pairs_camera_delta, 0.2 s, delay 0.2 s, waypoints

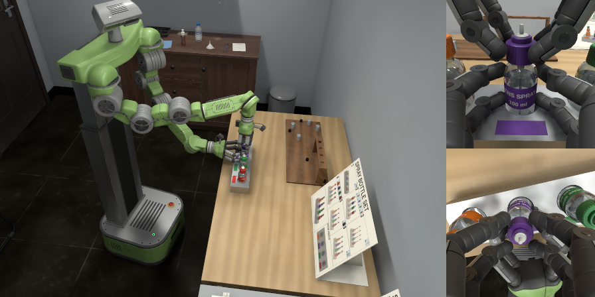R 107 -18 1777, -2 76 64, -31 61 -73, 18, tips 18 -18 147, 18 17 147, -18 16 147, -18 -17 146. L 100 20 1810, 99 16 -2, -12 64 -76, 28, tips 18 22 146, 18 -22 146, -18 -23 145, -18 23 146. Base. Camera 1254, 2 -76 -65

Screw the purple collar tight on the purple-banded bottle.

R: position x=+0 y=+0 z=+0 rotation rx=+0.0 ry=+0.4 rz=+0.3 grip=+15 thumb thumb_x=+0 thumb_y=-8 thumb_z=+0 index index_x=+0 index_y=+9 index_z=+0 middle middle_x=+0 middle_y=+7 middle_z=+0 ring ring_x=+0 ring_y=-9 ring_z=+0 | L: position x=+0 y=+0 z=+0 rotation rx=-0.1 ry=+0.0 rz=-0.2 grip=-14 thumb thumb_x=+0 thumb_y=-22 thumb_z=-9 index index_x=+1 index_y=+31 index_z=-14 middle middle_x=+1 middle_y=+32 middle_z=-15 ring ring_x=+1 ring_y=-31 ring_z=-13 | base forward=+0 left=+0 turn_left=+0.0
